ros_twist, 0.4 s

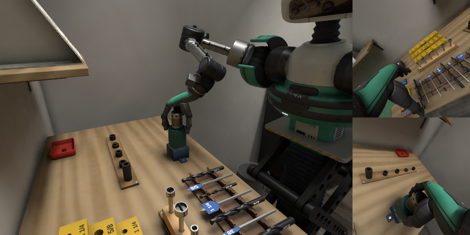R 440 -186 968, 9 7 -99, 54 -84 -1, 60, tips 13 9 124, 24 84 125, 5 84 126, -10 43 56, -22 42 51. L 392 326 1102, 0 0 -100, -100 0 0, 96, tips 15 12 123, 21 -106 124, 4 -106 125, -13 -107 122, -28 -104 102. Base. Camera 711 364 1247, -41 -84 -37, -89 45 -2

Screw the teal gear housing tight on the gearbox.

right_twist: {linear: {x: -0.001, y: 0.002, z: -0.001}, angular: {x: -0.01, y: -0.01, z: 2.03}}
right_gripper: {position: 0.068}
right_thumb: {thumb_x: 0.004, thumb_y: -0.003, thumb_z: 0.000}
right_index: {index_x: 0.000, index_y: 0.002, index_z: 0.000}
right_middle: {middle_x: 0.002, middle_y: 0.007, middle_z: 0.000}
right_ring: {ring_x: 0.001, ring_y: -0.007, ring_z: 0.021}
right_little: {little_x: -0.001, little_y: -0.004, little_z: 0.014}
left_twist: {linear: {x: 0.000, y: 0.000, z: 0.000}, angular: {x: 0.00, y: 0.00, z: 0.00}}
left_gripper: {position: 0.096}
left_thumb: {thumb_x: 0.000, thumb_y: 0.000, thumb_z: 0.000}
left_index: {index_x: 0.000, index_y: 0.000, index_z: 0.000}
left_middle: {middle_x: 0.000, middle_y: 0.000, middle_z: 0.000}
left_ring: {ring_x: 0.000, ring_y: 0.000, ring_z: 0.000}
left_little: {little_x: 0.000, little_y: 0.000, little_z: 0.000}
cmd_vel: {linear: {x: 0.000, y: 0.000}, angular: {z: 0.000}}
